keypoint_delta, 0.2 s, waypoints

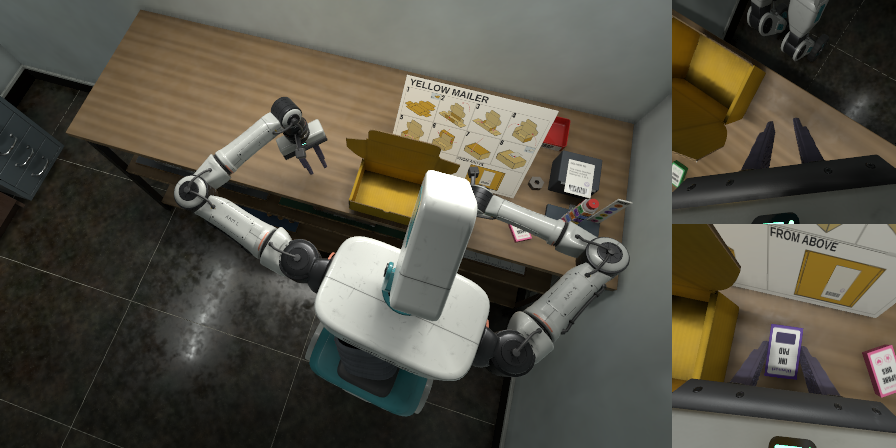R 335 1220 472, 7 96 26, 97 0 -25, 58. L -101 1123 586, 21 97 -7, -91 17 -37, 35. Base. Camera 2035, -4 94 33, 100 4 0

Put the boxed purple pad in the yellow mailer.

R499492500505500498496500500 L496500502468508483538492518 B500500500
